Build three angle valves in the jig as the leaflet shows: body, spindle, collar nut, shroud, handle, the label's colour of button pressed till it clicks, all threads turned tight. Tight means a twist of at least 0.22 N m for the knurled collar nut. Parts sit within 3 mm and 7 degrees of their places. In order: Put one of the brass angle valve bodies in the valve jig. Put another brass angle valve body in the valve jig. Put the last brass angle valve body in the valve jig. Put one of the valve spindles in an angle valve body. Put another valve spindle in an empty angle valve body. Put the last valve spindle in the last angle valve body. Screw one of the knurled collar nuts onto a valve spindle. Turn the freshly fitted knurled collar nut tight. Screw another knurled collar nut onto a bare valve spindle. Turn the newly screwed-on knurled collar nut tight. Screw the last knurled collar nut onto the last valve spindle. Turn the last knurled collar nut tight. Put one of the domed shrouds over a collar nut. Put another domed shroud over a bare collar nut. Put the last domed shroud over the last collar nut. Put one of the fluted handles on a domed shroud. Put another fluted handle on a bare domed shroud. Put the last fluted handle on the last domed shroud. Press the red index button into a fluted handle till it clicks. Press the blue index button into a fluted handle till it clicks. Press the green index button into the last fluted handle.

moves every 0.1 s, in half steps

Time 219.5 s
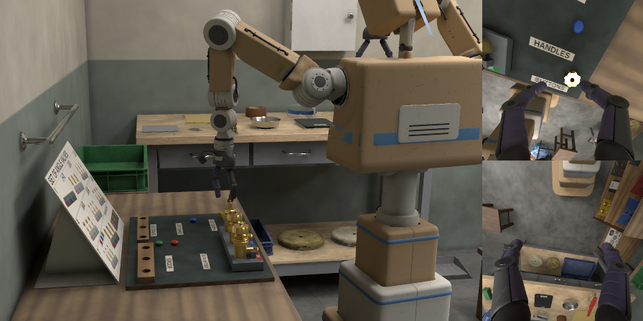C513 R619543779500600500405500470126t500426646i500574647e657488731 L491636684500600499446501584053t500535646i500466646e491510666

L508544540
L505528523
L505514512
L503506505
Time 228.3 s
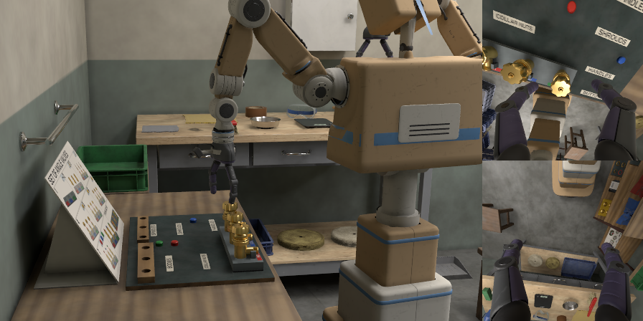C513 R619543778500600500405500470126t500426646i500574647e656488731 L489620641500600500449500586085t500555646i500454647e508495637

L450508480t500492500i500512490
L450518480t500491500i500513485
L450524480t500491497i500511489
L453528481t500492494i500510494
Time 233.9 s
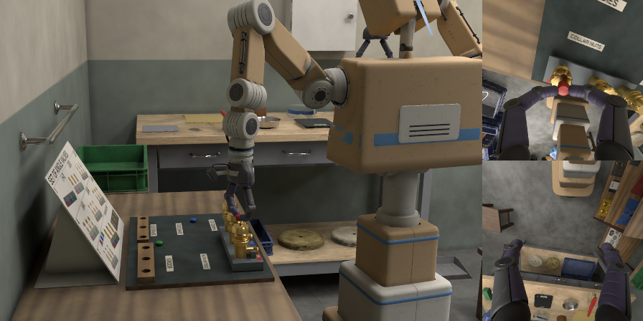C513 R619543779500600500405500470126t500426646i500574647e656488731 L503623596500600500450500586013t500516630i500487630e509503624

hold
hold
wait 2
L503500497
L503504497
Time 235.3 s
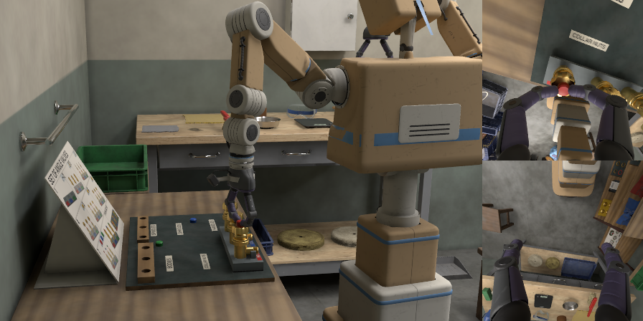C513 R619543779500600500405500470126t500426646i500574647e656488731 L503626596500600500449500586013t500516629i500487630e508506622

hold
L501502498t500492496i500513493
L501498498t500499500i500501500
Lt500502500i500498500
Lt500504500i500496500
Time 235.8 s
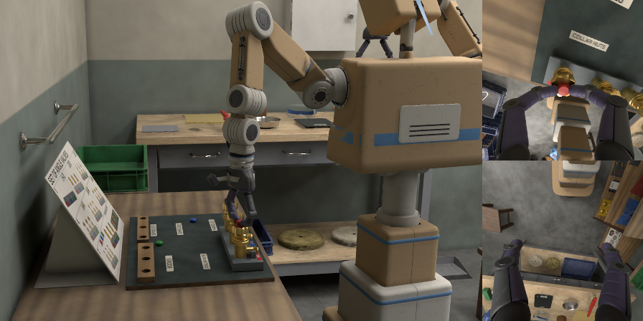C513 R619543778500600500405500470126t500426646i500574647e656488731 L503626596500600500450500586016t500518630i500485630e508506622

Lt500507500i500492500
Lt500507500i500491500
Lt500503500i500495500
hold
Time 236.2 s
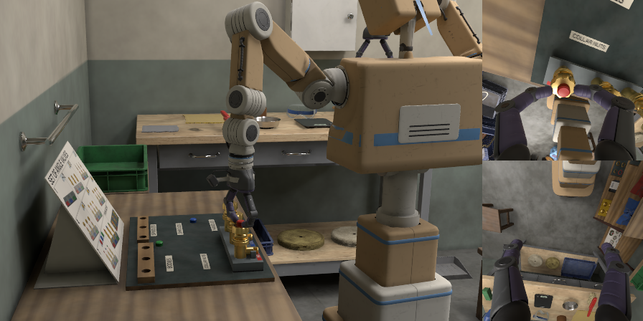C513 R619543778500600500405500470126t500426646i500574647e656488731 L503626596500600500450500586031t500525629i500477630e508506622

L503494499i500499501
L501476503
L498460512
L485462541
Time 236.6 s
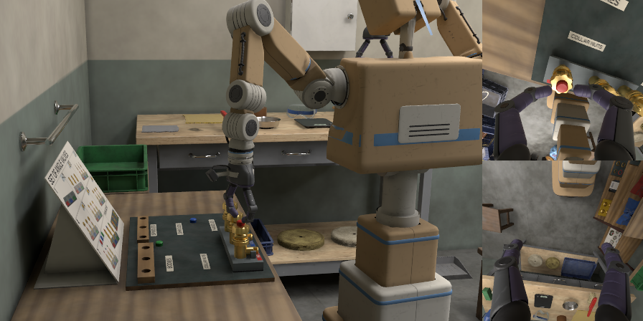C513 R619543778500600500405500470126t500426646i500574647e656488731 L503622597500600500449500586031t500524629i500477631e509502625

L472476571
L462492589t500500501
L459502596
L459512596
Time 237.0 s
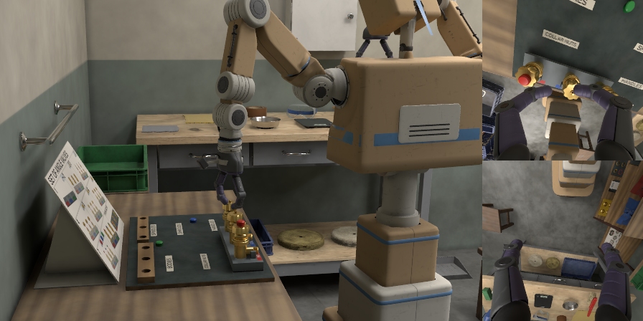C513 R619543779500600500405500470126t500426646i500574647e656488731 L495620614500600499449500586031t500524630i500477631e506498636

L459516596
L459520598
L459524596
L460528594
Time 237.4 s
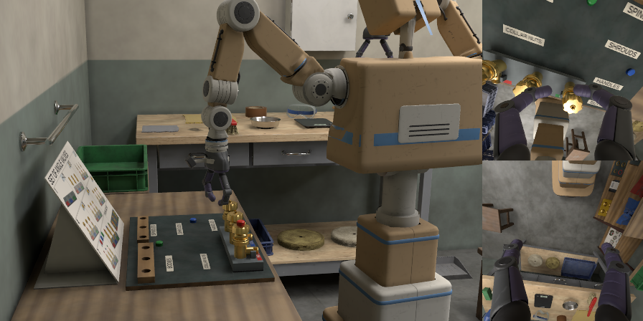C513 R619543779500600500405500470126t500426646i500574647e656488731 L486625635500600500449501586031t500524630i500477631e500500645

L460530592
L460534594
L460536592
L463540591
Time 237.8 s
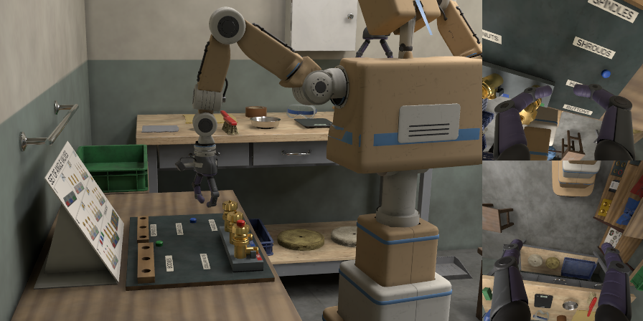C513 R619543779500600500405500470126t500426646i500574647e656488731 L477633655500600500449501586031t500524630i500477631e493508651

L464544589
L467544580
L472542571
L480532550
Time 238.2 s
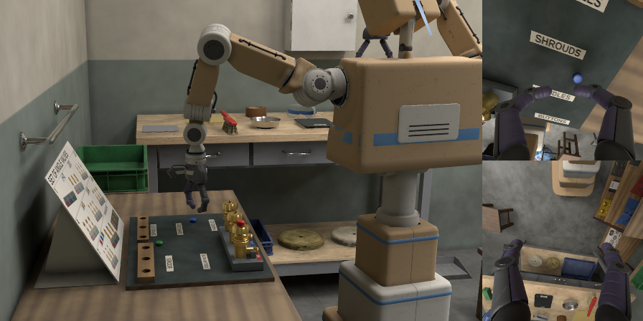C513 R619543779500600500405500470126t500426646i500574647e657488731 L470643672501600500449501586031t500524630i500477631e486521655

L488522532
L495510517
L500504508
hold
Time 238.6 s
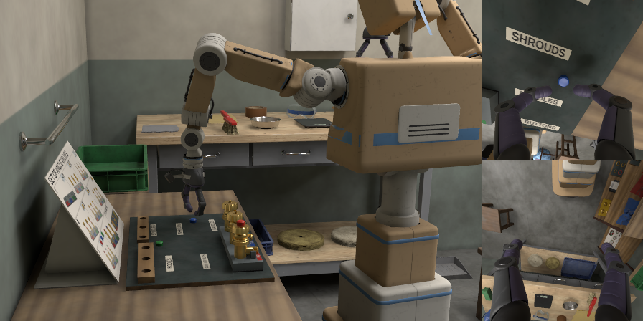C513 R619543778500600500405500470126t500426646i500574647e657488731 L467647677500600500449500586031t500524630i500477631e484526656

hold
hold
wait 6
L503506499
L503516497
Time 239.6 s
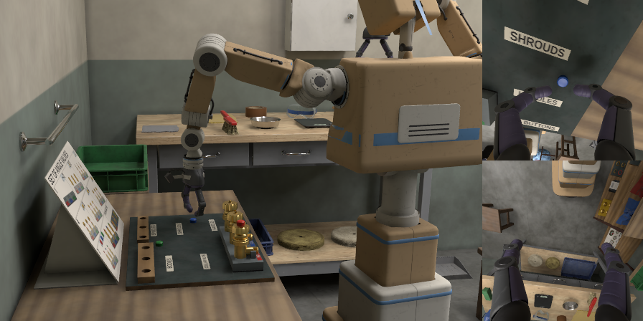C513 R619543779500600500405500470126t500426646i500574647e657488731 L467647677500600500449500586031t500524630i500477631e483527656

L501520496
L501518498t500495500i500505500
L503514499
L503508499i500505500
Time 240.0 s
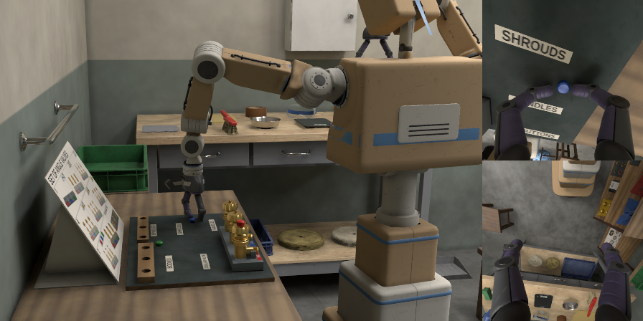C513 R619543779500600500405500470126t500426646i500574647e657488731 L467652677500600500449500586024t500520630i500480631e482531656

L502502501t500497500i500505500
Li500505500
Lt500497500i500505500
Lt500499500i500501500
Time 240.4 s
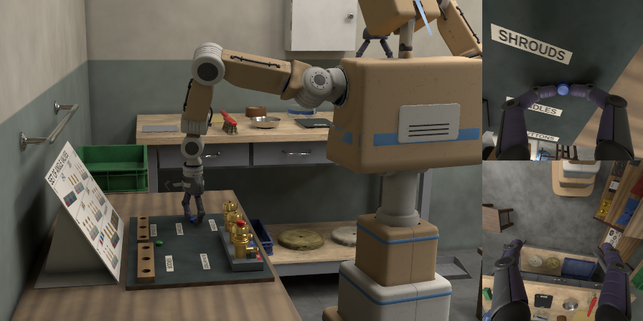C513 R619543779500600500405500470126t500426646i500574647e657488731 L467653677500600500449500586017t500518631i500484631e482532656

Lt500496497i500509495
Lt500490493i500518488
Lt500485490i500524483
Li500522485
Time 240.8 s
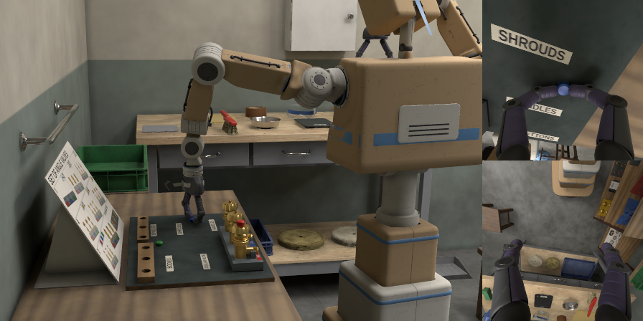C513 R619543779500600500405500470126t500426646i500574647e657488731 L467653677500600500449500586014t500516629i500486630e482532656

L503492497t500485491i500524484
L506470494
L510446488t500485491
L520428469
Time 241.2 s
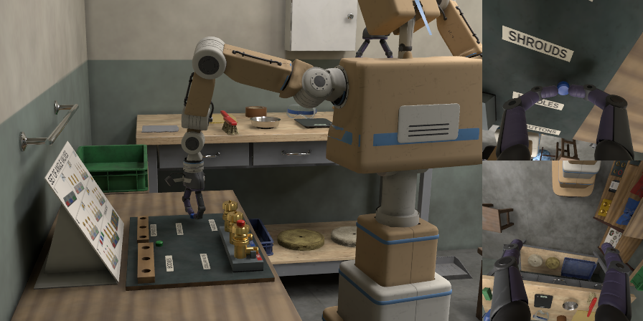C513 R618543779500600500405500470126t500426646i500574647e657488731 L468648676500600500449500586014t500516629i500486630e484526656

L532420445e536414492
L541424429
L545434422
L547446416
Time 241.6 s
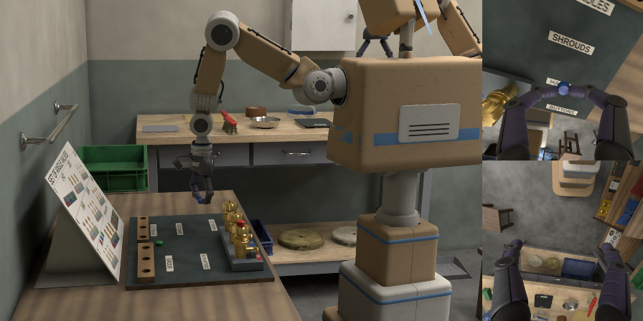C513 R619543778500600500405500470126t500426646i500574647e657488731 L476632663499600500449499586013t500516630i500487630e492508652

L548454412
L552462409
L555468406
L555476404
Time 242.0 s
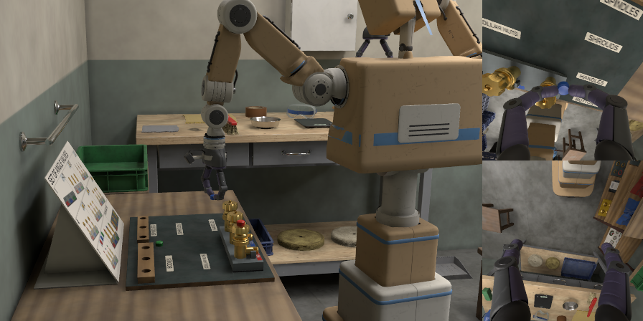C513 R619543778500600500405500470126t500426646i500574647e656488731 L486624644499600500450499586013t500516630i500487630e502499644

L555484406
L554490408
L549494417
L536498438
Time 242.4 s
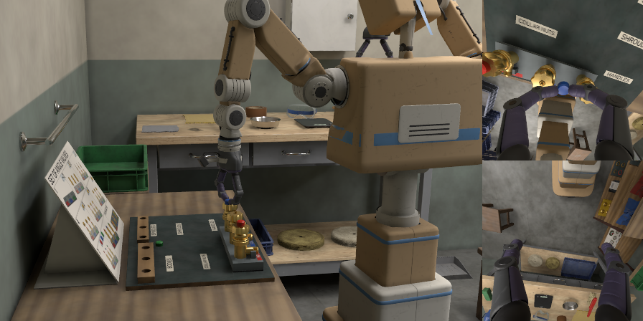C513 R619543778500600500405500470126t500426646i500574647e656488731 L496622626499600501450499586013t500516630i500486630e507497635

L523498459e499506489
L514498477e491506503
L509498486e489506507
L506498494498500499500
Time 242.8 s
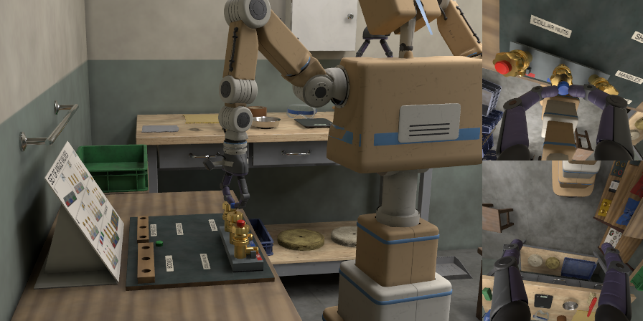C513 R619543779500600500405500470126t500426646i500574647e656488731 L499623620500600500450500586013t500516630i500486630e507498634

hold
hold
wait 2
L503500499
L505504497
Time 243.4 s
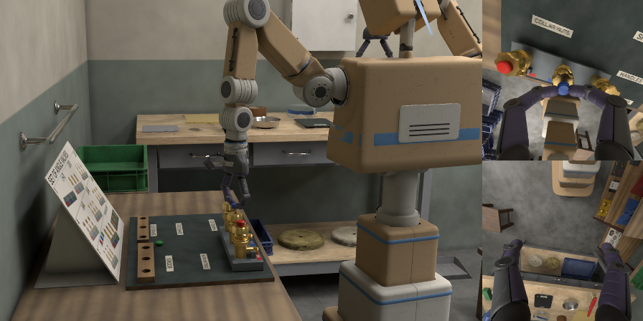C513 R619543778500600500405500470126t500426646i500574647e656488731 L500623619500600500450500586013t500516630i500486630e507498635

L505508497
L503508497
L503508499
L503508499
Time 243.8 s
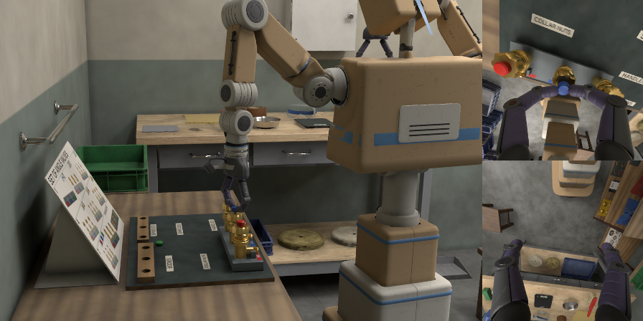C513 R619543778500600500405500470126t500426646i500574647e656488731 L500625619500600500450500586013t500516630i500486630e505500633

L503508499
L501510498
L501506498
hold
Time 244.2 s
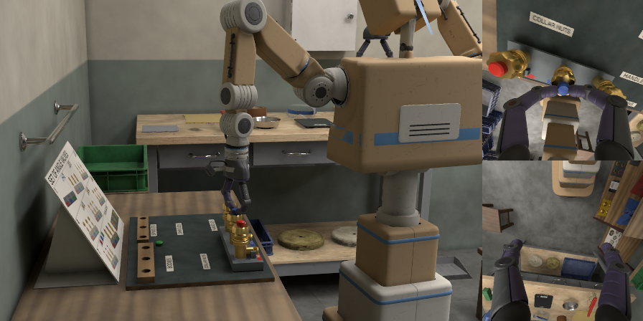C513 R619543779500600500405500470126t500426646i500574647e656488731 L500626619500600500450500586014t500516629i500486630e504501633

L501498498
hold
hold
hold
hold
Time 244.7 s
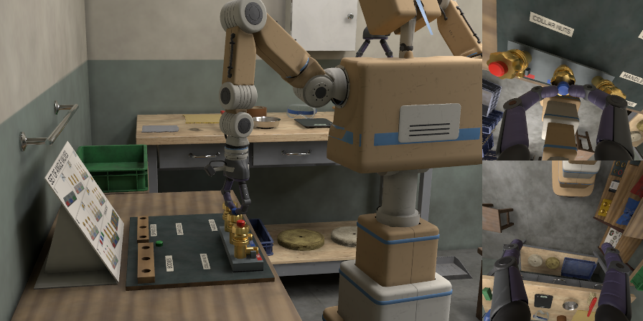C513 R619543778500600500405500470126t500426646i500574647e656488731 L500626619500600500450500586013t500516629i500486630e504501633

hold
L501498496502500501500t500491495i500516491
Lt500498499i500503499
Lt500502500i500499500
Lt500504500i500496500
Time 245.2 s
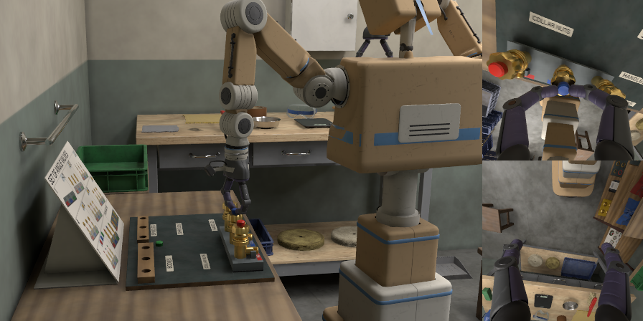C513 R619543778500600500405500470126t500426646i500574647e656488731 L500626619500600501450499586015t500517630i500486631e505501632

Lt500508501i500491500
L503496499t500508502i500491500
Lt500503500i500494500
L504496499i500498500
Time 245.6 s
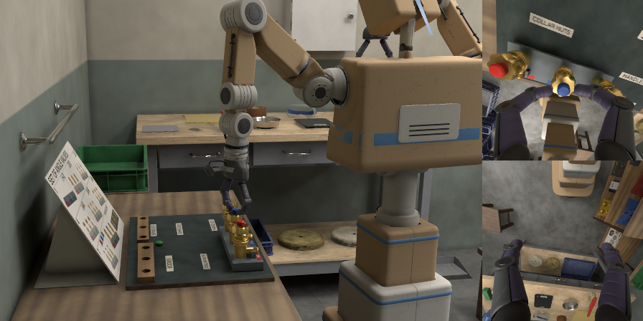C513 R619543778500600500405500470126t500426646i500574647e656488731 L500626619500600500450500586032t500525631i500477631e505501632

L503494499
L500478500
L492466500500502500500e505478531
L465476506500506500500e485492541
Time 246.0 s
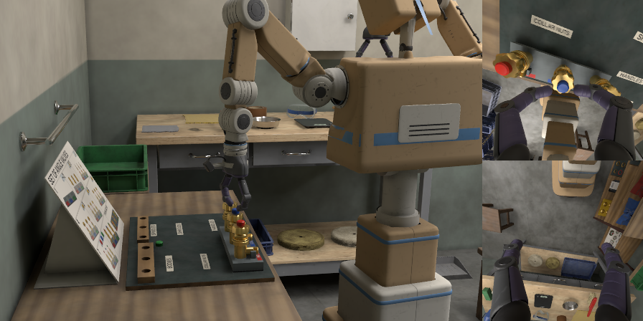C513 R619543778500600500405500470126t500426646i500574647e656488731 L499622619500600500450500587031t500524630i500477631e506498635

L433500513500508500500
L413522517500510500500
L403536516500510500500
L405544516501510503500
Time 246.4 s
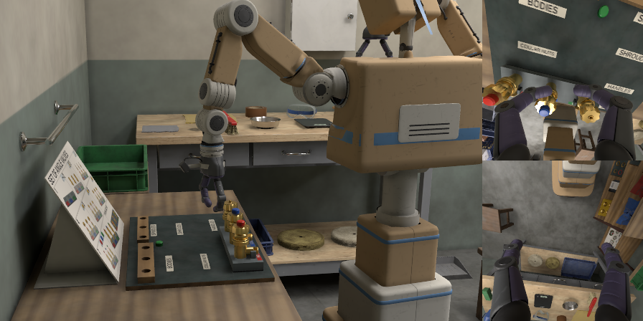C513 R618543779500600500405500470126t500426646i500574647e656488731 L482626622501600500456500590031t500524630i500477631e499504640

L407548517501510503500
L410550518499512502500
L413552517499512502500
L418550514499510502500
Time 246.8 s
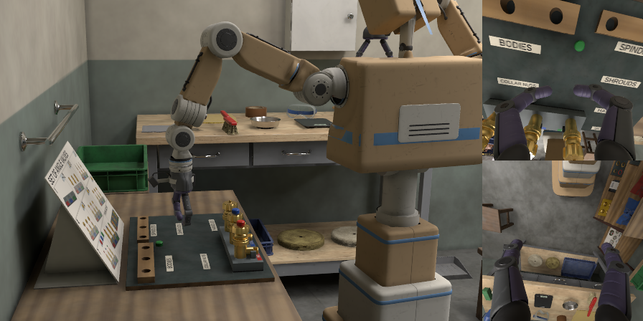C513 R619543779500600500405500470126t500426646i500574647e657487731 L462638627501600500463500593031t500524630i500477631e490518640

L427546513499508502500
L445536510499508504500
L467522504
L483510501
